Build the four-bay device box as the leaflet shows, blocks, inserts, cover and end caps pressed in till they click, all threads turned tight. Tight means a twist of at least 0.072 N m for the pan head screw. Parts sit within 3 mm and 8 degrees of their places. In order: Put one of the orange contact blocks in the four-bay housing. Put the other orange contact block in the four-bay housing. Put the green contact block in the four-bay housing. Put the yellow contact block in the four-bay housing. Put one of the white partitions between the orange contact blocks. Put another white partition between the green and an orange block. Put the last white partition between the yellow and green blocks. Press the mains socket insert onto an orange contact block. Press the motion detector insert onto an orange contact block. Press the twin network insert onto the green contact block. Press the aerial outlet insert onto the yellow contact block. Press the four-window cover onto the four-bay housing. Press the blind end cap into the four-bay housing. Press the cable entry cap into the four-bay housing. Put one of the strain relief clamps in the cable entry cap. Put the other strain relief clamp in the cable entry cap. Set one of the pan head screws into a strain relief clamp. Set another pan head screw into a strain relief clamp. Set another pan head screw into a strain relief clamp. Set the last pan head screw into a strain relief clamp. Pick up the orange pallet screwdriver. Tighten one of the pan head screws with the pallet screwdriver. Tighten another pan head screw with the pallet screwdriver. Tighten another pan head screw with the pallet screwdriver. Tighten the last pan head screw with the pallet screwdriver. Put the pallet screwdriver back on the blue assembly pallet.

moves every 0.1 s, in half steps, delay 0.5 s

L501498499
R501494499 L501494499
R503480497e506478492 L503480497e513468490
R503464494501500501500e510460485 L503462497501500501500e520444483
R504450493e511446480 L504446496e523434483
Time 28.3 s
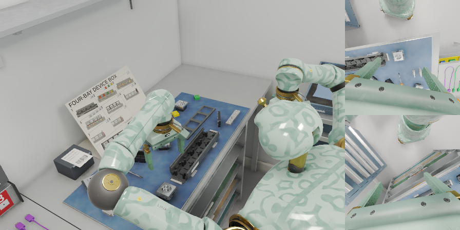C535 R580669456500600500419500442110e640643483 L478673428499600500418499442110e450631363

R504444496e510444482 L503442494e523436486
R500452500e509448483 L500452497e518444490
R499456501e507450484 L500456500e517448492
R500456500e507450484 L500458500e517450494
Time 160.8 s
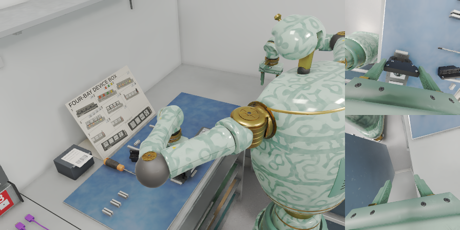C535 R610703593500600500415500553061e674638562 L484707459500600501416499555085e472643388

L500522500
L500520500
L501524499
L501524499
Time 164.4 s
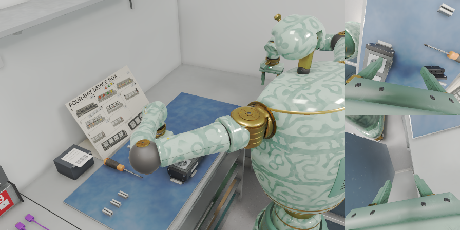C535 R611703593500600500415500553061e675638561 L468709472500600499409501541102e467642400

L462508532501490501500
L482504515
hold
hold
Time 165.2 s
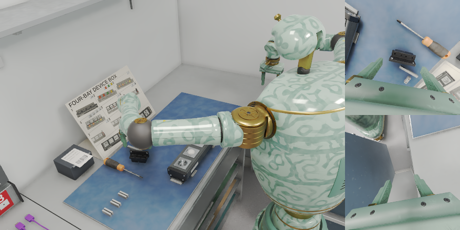C535 R611703593500600500415500553061e675638561 L443712493501600500402501521102e463641425

L499544499
L500534500
L501522499
L500510497
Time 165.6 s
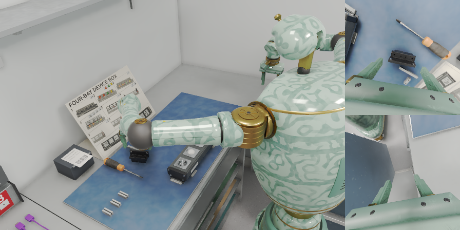C535 R611703593500600500415500553061e675638561 L443714492500600500402500521102e463641425

hold
hold
hold
L500498500501500501460
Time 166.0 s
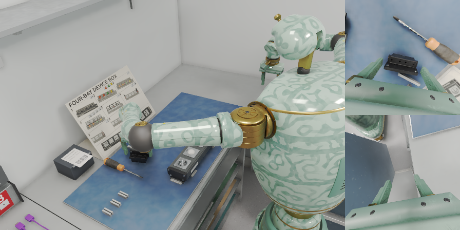C535 R611703593500600500415500553061e675638561 L443723492500600500403501522102e463645426

L500500500501500501460
L501500499500500500460
L501500499500500500490
L501492499500500500490
L501478499500500500490
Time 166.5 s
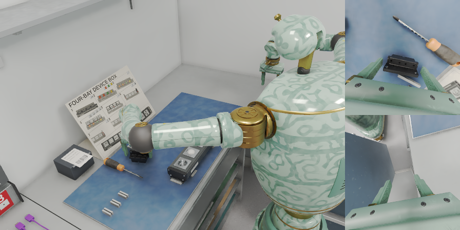C535 R611703593500600500415500553061e675638561 L443724492500600500403500522102e463646426

L500464500
L500454500
L501446499e500474492
L501444499
L508446503500508500500
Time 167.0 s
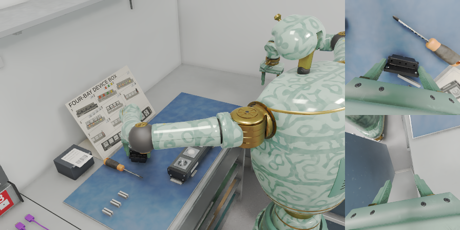C535 R611703593500600500415500553061e675638561 L443723491500600500403500522085e463645426

L521452507500524500500
L539460514500546500500
L558472524500568500500
L572484530500582500500
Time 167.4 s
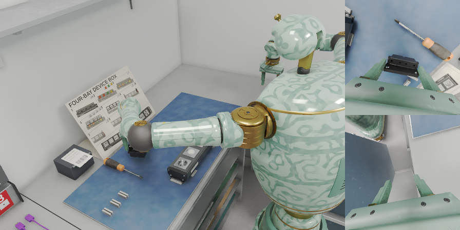C535 R611703593500600500415500553061e675638561 L443714492500600500403500522085e463642424

L576494532500588500500
L576498532500590500500
L575500530500588500500e501498533
L575498530500586500500
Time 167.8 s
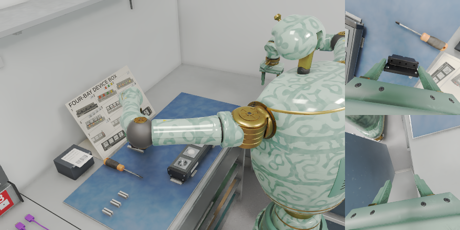C535 R611703593500600500415500553061e675638561 L447704493500600501408499539085e463638423

L575498530500586500500
L576500532500588500500
L576500532500590500500
L575498530500588500500
